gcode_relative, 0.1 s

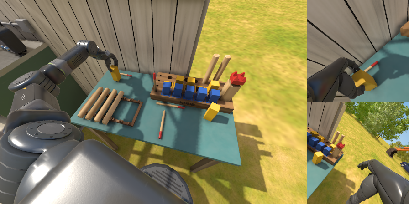R 418 -330 333, 17 5 -98, 95 25 17, 96, tips 15 -12 123, 23 106 124, 6 106 125, -10 40 67, -21 39 60. L 510 628 114, 0 0 -100, -98 -17 0, 40, tips 15 -19 124, 24 -74 125, 6 -74 125, -9 -40 61, -21 -40 56. Base. Head 31 50. Camera 90 41 602, 50 32 -80, 51 -86 -3

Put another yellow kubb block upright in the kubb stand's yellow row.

T2 G91 G1 X4.3 Y-16.6 Z9.8 A0.0 B0.0 C0.3 S24.9
